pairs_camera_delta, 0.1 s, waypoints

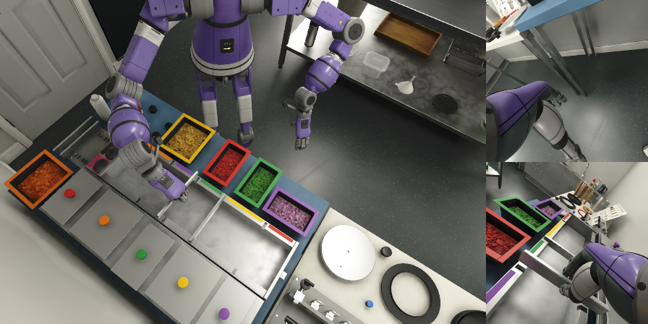R -219 107 963, -7 43 90, 83 53 -19, 3, tips 16 38 123, 23 56 124, 6 56 124, -10 43 56. L 245 -122 1351, -8 22 97, -17 -96 20, 96, tips 15 12 123, 21 -106 124, 4 -106 125, -13 -107 122. Base. Camera 1894, 3 -45 -89

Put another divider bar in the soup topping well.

R: position x=+1 y=+10 z=+15 rotation rx=-0.4 ry=+0.1 rz=+0.0 grip=-2 thumb thumb_x=+2 thumb_y=+18 thumb_z=-7 index index_x=-2 index_y=-8 index_z=-3 middle middle_x=-1 middle_y=-7 middle_z=-3 ring ring_x=+0 ring_y=-1 ring_z=+1 | L: position x=-1 y=+0 z=+0 | base forward=+0 left=+0 turn_left=+0.0
